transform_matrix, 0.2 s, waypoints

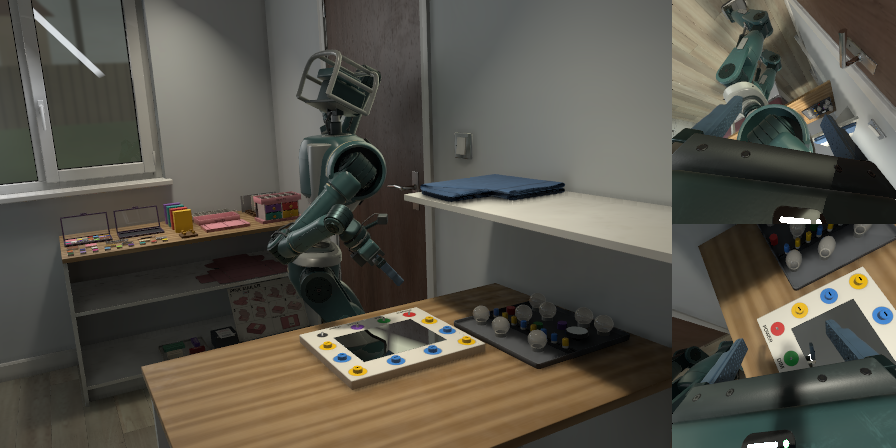R 77 -502 154, 64 2 -77, 3 -100 1, 110. L 101 362 418, 14 -57 -81, 84 -37 40, 110. Base. Camera -273 -1961 618, 14 97 -21, 99 -15 -6
right matrix: 0.769 0.034 0.638 0.077 0.031 -0.999 0.016 -0.502 0.639 0.007 -0.770 0.154; gripper: 0.110
left matrix: 0.525 0.840 0.138 0.101 0.738 -0.368 -0.566 0.362 -0.425 0.399 -0.813 0.418; gripper: 0.110
base: 0.000 0.000 0.000

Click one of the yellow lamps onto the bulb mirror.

right matrix: 0.780 0.093 0.619 0.107 0.076 -0.996 0.054 -0.510 0.621 0.005 -0.783 0.144; gripper: 0.090
